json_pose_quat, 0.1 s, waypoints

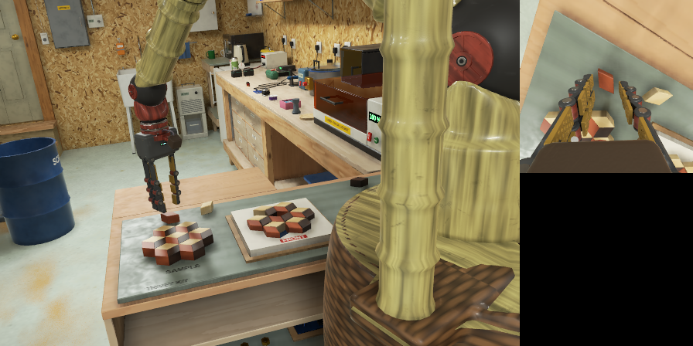R 747 132 74, 0 0 -100, 23 -97 1, 38. Base. Camera -221 449 499, 80 -49 -35, -55 -83 -7
{"arm": {"position": [0.747, 0.132, 0.074], "rotation": [0.002, 0.993, 0.116, 0.001], "gripper": 0.038}, "base": [0.000, 0.000, 0.000]}

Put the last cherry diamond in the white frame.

{"arm": {"position": [0.747, 0.132, 0.059], "rotation": [0.002, 0.993, 0.115, 0.002]}, "base": [0.000, 0.001, 0.000]}
